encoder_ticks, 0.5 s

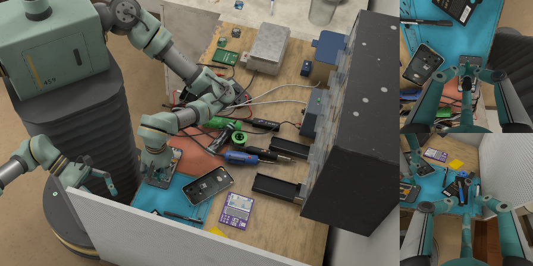R joints 78 31 -126 142 15 -94 -131, 411 -30 141, 71 50 -50, 49 -86 -15, 36, tips 0 -26 146, 23 13 147, -22 12 146. L joints 48 33 -58 125 124 -148 -145, 377 149 97, 0 0 -100, -20 -98 0, 7, tips 0 14 146, 10 -5 147, -8 -3 146. Torso joints 377. Base. Camera 1015 -79 1259, -50 29 -82, 48 87 1
2933,2402,609,3667,2218,977,562,36,0,-26,146,23,13,147,-22,12,146,2597,2429,1383,3475,3460,362,403,7,0,14,146,10,-5,147,-8,-3,146,377,0,0,2048

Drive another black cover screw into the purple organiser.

2934,2402,609,3666,2219,979,562,36,0,-25,146,22,13,146,-22,12,146,2638,2454,1313,3475,3378,486,666,23,0,-17,126,-17,16,123,16,17,123,376,0,0,2048
